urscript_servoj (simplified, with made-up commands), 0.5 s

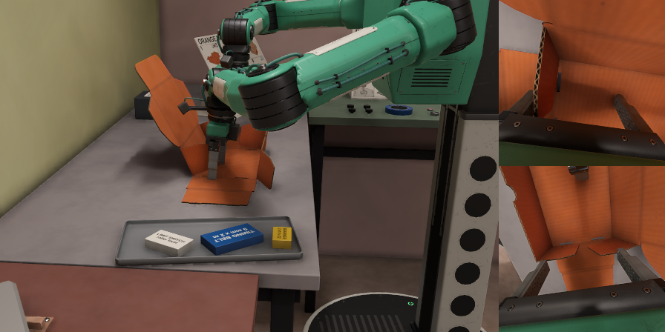R joints 82 38 -90 118 82 -87 -5, 482 -118 115, 0 2 -100, 100 -10 0, 110. L joints 71 29 -91 105 66 -83 71, 528 67 15, 9 -1 -100, -13 -99 0, 108. Torso joints 645. Base. Camera 458 1380 465, -1 -95 -32, -100 1 1
right: servoj([1.4269, 0.6660, -1.5762, 2.0509, 1.4285, -1.5229, -0.0875])
right: rq_move(0)
left: servoj([1.2327, 0.5038, -1.5906, 1.8391, 1.1448, -1.4421, 1.2347])
left: rq_move(5)
set_torso([0.645])
set_base([0.000, 0.000, 0.0000])

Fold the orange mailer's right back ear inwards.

right: servoj([1.4076, 0.6735, -1.6080, 2.0343, 1.3633, -1.4903, -0.0812])
left: servoj([1.2418, 0.5256, -1.5846, 1.9200, 1.1556, -1.4761, 1.2725])
left: rq_move(4)
set_torso([0.647])
